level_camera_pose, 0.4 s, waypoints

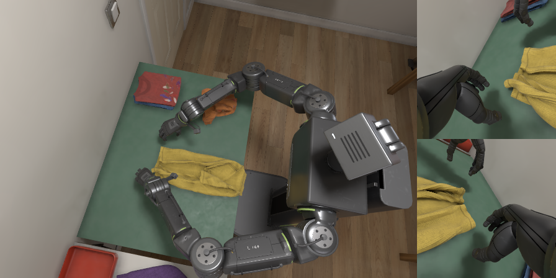R -95 1072 417, -5 100 -2, -93 -5 -36, 45, tips 13 10 104, 18 68 105, 3 68 105, -10 68 102, -23 70 92. L -174 1072 225, 0 100 0, 72 0 -69, 51, tips 12 -8 104, 18 -71 105, 4 -72 105, -11 -72 102, -23 -72 92. Base. Camera 1155, 6 93 36, 100 -7 0
R476768354495600498407495464045t500500500i500500500m500500500r500500500l500500500 L456768306500600500572500431051t500500500i500500500m500500500r500500500l500500500 B500500500

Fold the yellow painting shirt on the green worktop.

R467777342500600500402500478046t500499500i500501500r500501500 L461777317500600500581500442052l500498500
